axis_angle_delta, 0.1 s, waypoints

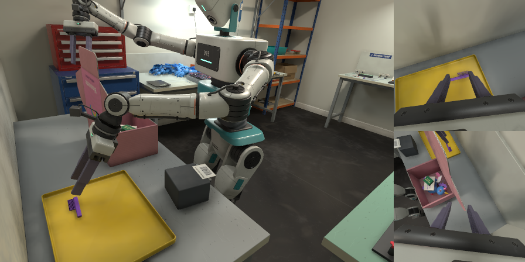R 640 -234 336, 15 34 -93, 92 -40 0, 50. L 697 309 93, 50 -3 -86, 1 -100 4, 57. Base. Camera 649 922 519, -42 -81 -42, -90 43 6

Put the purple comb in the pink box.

right position: 0.0 0.0 0.0; rotation: 0.92 -0.37 -0.14 0.3
left position: 0.1 -0.3 -0.2; rotation: 0.40 -0.04 0.92 3.9
base: -0.1 0.0 0.0
